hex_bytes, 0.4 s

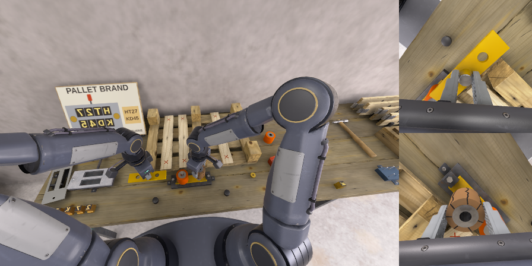R -1 630 321, 0 100 0, -53 0 -85, 54. L -218 586 279, 0 100 0, -69 0 72, 20. Base. Camera 1521, 0 76 65, 100 0 0

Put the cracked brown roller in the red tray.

9756CF57180080080099D800800800800800800FF2800800800
